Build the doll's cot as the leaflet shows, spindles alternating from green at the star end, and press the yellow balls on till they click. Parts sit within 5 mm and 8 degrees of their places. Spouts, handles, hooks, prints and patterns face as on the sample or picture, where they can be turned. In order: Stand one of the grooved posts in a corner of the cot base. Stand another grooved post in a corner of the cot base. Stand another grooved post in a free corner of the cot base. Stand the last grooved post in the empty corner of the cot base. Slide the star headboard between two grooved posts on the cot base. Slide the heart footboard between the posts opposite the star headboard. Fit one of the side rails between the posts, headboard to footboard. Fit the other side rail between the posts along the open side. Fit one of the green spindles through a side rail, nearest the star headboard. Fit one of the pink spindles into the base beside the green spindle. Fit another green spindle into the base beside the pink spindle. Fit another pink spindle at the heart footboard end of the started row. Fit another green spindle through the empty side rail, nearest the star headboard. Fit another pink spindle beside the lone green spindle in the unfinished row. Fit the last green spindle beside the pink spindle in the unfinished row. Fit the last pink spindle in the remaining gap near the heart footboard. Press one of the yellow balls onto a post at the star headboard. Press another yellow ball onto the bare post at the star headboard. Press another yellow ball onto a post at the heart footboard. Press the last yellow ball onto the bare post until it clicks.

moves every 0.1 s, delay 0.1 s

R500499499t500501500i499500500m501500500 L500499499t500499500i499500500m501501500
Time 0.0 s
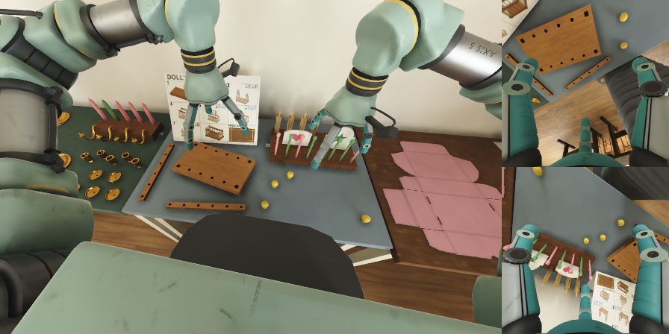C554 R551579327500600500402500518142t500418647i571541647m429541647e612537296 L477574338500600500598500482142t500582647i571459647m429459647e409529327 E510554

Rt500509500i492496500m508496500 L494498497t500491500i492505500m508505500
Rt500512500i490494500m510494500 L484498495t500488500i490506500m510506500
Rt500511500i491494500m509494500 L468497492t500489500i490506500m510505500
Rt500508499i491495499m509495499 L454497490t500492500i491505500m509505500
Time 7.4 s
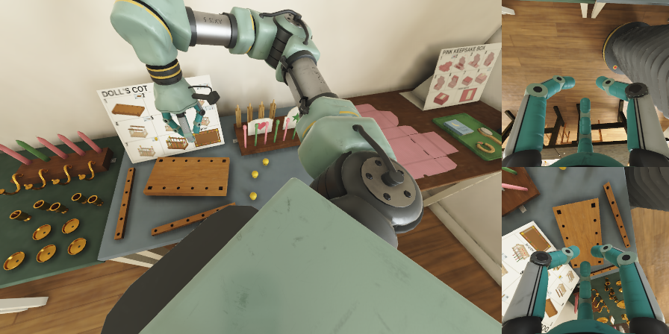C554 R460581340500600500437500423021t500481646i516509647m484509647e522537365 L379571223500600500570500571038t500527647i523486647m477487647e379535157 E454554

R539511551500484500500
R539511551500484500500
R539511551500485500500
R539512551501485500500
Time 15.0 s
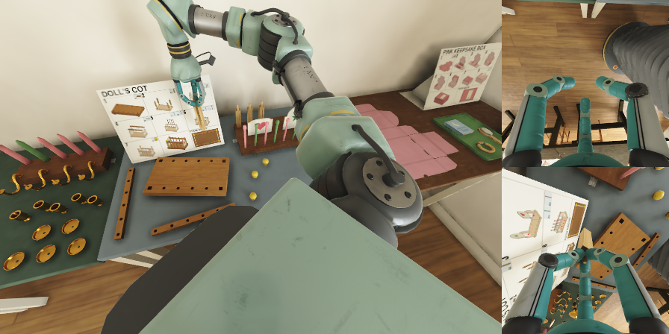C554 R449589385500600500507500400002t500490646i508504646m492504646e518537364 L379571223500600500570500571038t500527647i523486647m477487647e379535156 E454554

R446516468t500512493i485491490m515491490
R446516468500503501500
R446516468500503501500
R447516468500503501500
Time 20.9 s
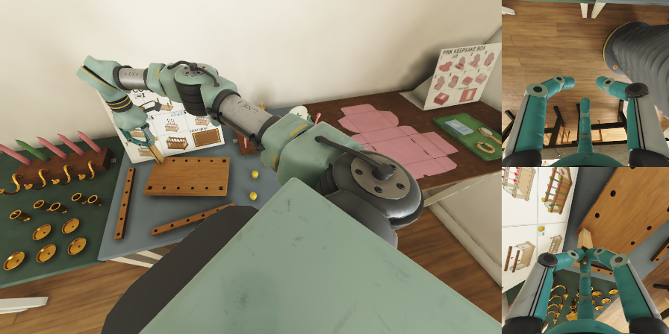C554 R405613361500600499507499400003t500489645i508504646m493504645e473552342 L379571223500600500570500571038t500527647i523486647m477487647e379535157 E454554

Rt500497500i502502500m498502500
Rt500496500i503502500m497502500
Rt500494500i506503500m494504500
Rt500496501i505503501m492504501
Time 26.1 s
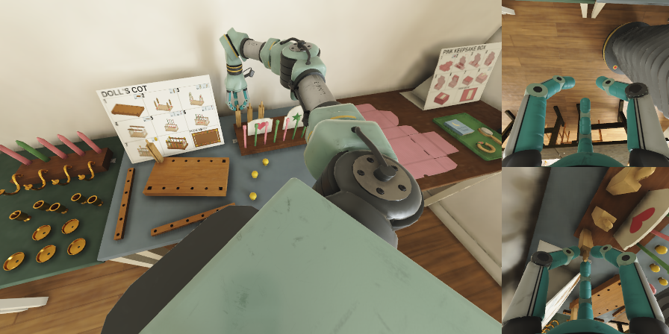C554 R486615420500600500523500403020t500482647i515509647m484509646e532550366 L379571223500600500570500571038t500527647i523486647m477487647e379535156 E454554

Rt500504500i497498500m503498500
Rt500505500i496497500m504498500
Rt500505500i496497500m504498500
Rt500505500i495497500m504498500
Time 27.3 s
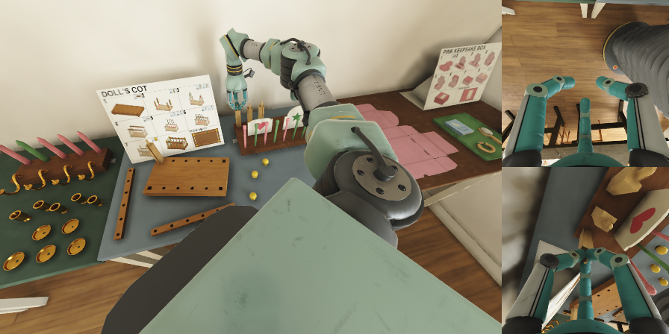C554 R486615420500600500523500403002t500492645i507504645m492505645e532550366 L379571223500600500570500571038t500527647i523486647m477487647e379535156 E454554

R501497498m521488485
R501490498499500500500t500517490i478488484m522487484
R500481498t500517489i478488483m523487483
R498472496500498500500
R496468490500494500500m522487483
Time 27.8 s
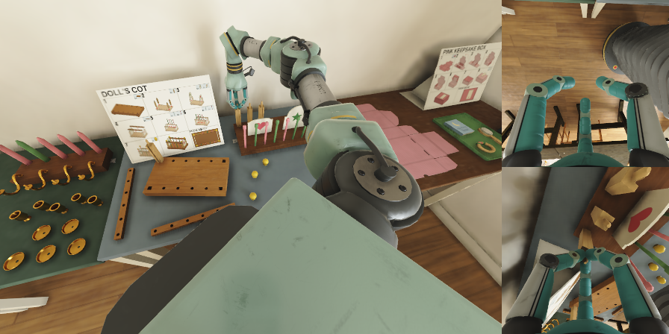C554 R486613419500600500523500403002t500492645i507504645m492505645e532549366 L379571223500600500570500571038t500527647i523486647m477487647e379535156 E454554

R490469478500484500500
R484475466500475500500m523486482
R479483456500467500500t500518489i477487482
R477489453500464500500
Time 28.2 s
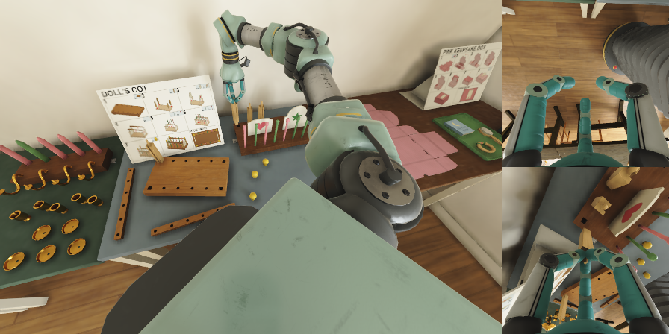C554 R482603413500600500539500408002t500492645i507504645m492505645e535543366 L379571223500600500570500571038t500527647i523486647m477487647e379535156 E454554

R476493451499463500500
R476495452499463500500
R476497452499463500500
R475498452500462500500e489501500
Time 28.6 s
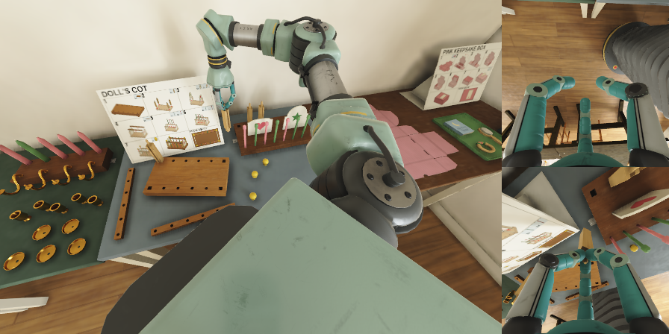C554 R473600396500600500576500435002t500492645i507504645m492505645e537540366 L379571223500600500570500571038t500527647i523486647m477487647e379535156 E454554

R473499452500462500500e483502500
R472499453499463500500e480499499
R470499455499463500500t500517489i478488483m523487482
R469498457499463501500
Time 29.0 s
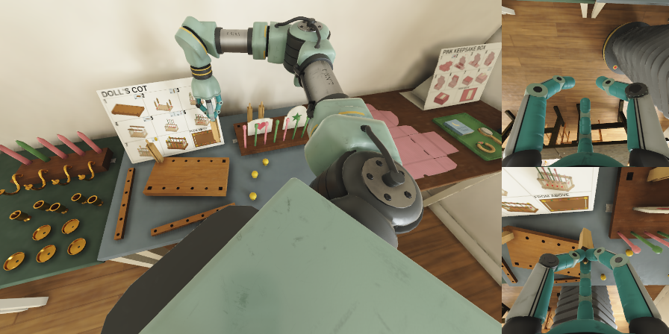C554 R463600380501600500597500477002t500492645i507504645m492505645e533540366 L379571223500600500570500571038t500527647i523486647m477487647e379535156 E454554

R467498458499463501500
R466498459500463501500t500518489i477487483
R464499460500463500500i477487482m524486481
R463499462500463500500
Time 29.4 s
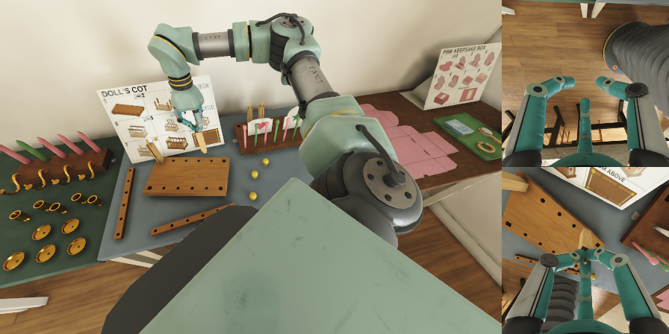C554 R451600364500600500597500523002t500492645i507504645m492505645e522538364 L379571223500600500570500571038t500527647i523486647m477487647e379535156 E454554

R461499464499463500500
R460498465500463501500
R459499467500463501500
R458499468500463501500i477488483m523486482
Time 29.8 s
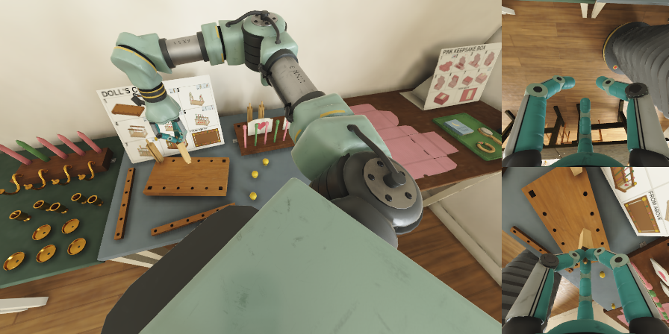C554 R437600351501600500576500565001t500492645i507504645m492505645e507536361 L379571223500600500570500571038t500527647i523486647m477487647e379535156 E454554

R458499469500463500500
R458499469500463500500
R458501469500463500500
R459502470499464501500
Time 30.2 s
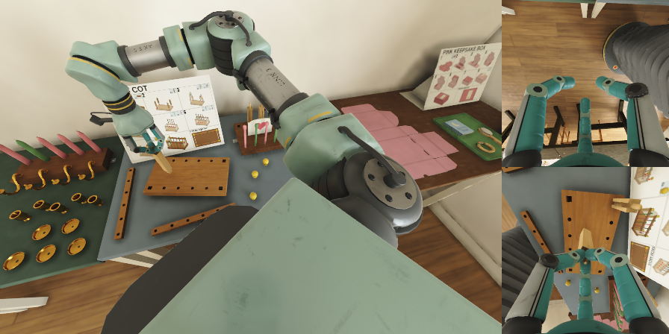C554 R421600340501600500539500592001t500492645i507504645m492505645e490534353 L379571223500600500570500571038t500527647i523486647m477487647e379535156 E454554

R463505473500472501500
R470508478500481501500
R481512486
R492513493
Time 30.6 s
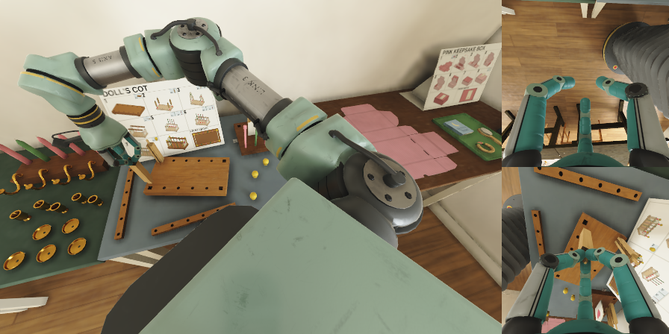C554 R407602330500600500503500600001t500492645i507504645m492505645e476535343 L379571223500600500570500571038t500527647i523486647m477487647e379535157 E454554

R499509499
R502504500
hold
hold
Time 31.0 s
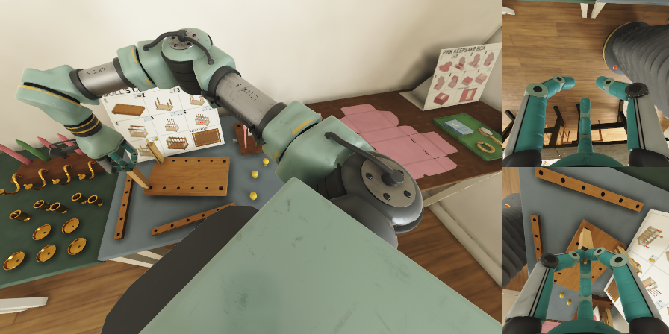C554 R404606328500600500500500600001t500492645i507504645m492505645e474538341 L379571223500600500570500571038t500527647i523486647m477487647e379535157 E454554

R502498499500499500500
hold
hold
hold
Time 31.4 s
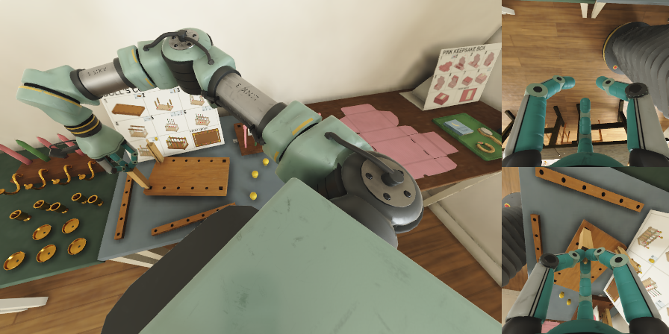C554 R405606328500600500500500600001t500492645i507504645m492505645e474538341 L379571223500600500570500571038t500527647i523486647m477487647e379535157 E454554

R501499500500502500500
R501498500500504500500
R501498500500505500500
R501498499500504500500
R501500500
